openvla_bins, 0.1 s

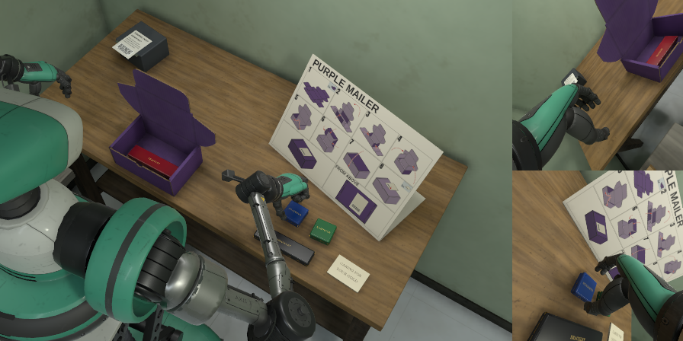R 92 88 1426, 26 66 71, 57 -70 44, 68, tips 15 7 125, 24 90 126, 6 90 125, -10 40 65, -22 39 59. L -547 -196 1499, 1 54 84, -82 49 -30, 50, tips 15 -14 124, 21 -80 125, 4 -80 125, -13 -80 122, -27 -82 109. Base. Camera 2103, 0 -54 -84

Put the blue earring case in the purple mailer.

128 131 134 127 128 127 193 128 128 128 127 127 128 128 128 128 128 128 128 128 128 128 128 128 128 128 128 128 134 128 128 128 128 128 128 128 128 128 128 128 128 128 128 128 128 128 128
